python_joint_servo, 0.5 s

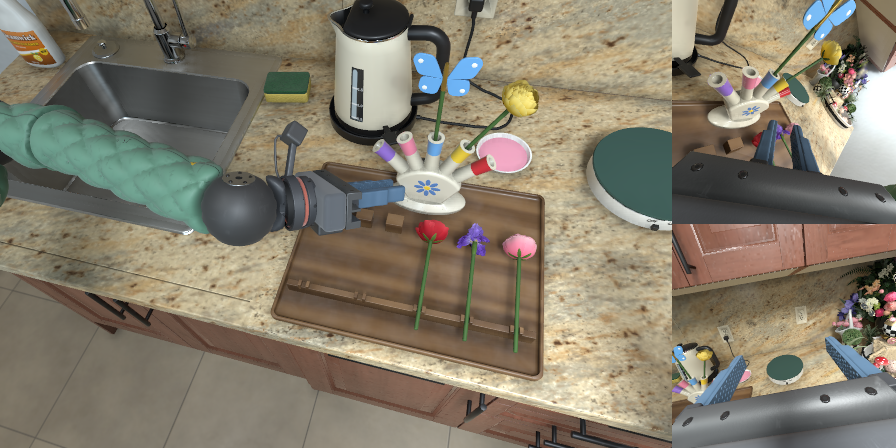R joints 29 47 39 138 -122 89 11, 537 -552 353, 100 2 -7, 3 -100 7, 110. L joints 90 37 -83 134 32 -53 -80, 640 -108 157, 63 -71 -32, -53 -69 49, 20. Torso joints 540. Camera 296 -197 631, 48 25 -84, 36 -93 -7
right.servo_j([0.501, 0.817, 0.674, 2.409, -2.137, 1.560, 0.189])
right.gripper.move(0.110)
left.servo_j([1.567, 0.650, -1.456, 2.336, 0.551, -0.925, -1.399])
left.gripper.move(0.020)
torso.move(0.540)

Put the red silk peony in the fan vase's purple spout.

right.servo_j([0.496, 0.813, 0.677, 2.411, -2.138, 1.559, 0.186])
left.servo_j([1.585, 0.654, -1.486, 2.306, 0.909, -0.807, -1.390])
torso.move(0.543)
